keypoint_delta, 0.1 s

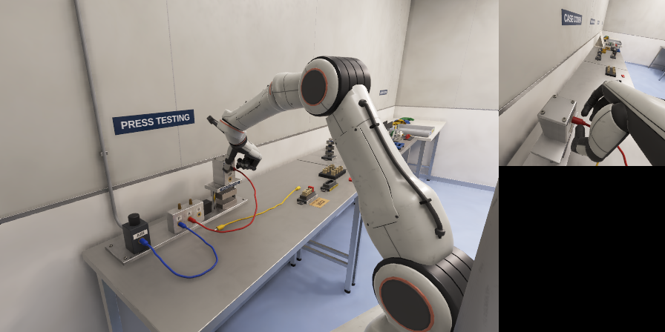R -66 346 1030, -34 89 30, 66 -1 75, 11, tips 24 44 155, 25 90 156, 9 61 105, -14 56 93, -31 56 83. Base. Camera 529, 0 30 95, 100 1 0

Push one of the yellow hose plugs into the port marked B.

R511479489496499495502499503t499500500i500500500m500500500r500501501l500500501 B500500500
